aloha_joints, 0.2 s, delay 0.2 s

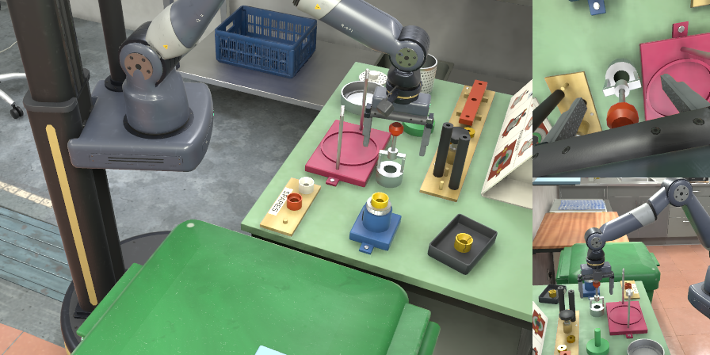R joints 15 48 65 -1 67 -92, 591 -150 945, -1 0 -100, -98 22 1, 106. Torso joints 510. Base. Camera 387 -1291 1768, -4 78 -63, 100 6 0
[0.255, 0.843, 1.133, -0.011, 1.167, -1.598, 0.97, 0.510, 0.000, 0.000, 0.000]

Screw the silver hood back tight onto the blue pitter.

[0.258, 0.867, 1.155, -0.006, 1.115, -1.597, 0.58, 0.510, 0.000, 0.000, 0.000]
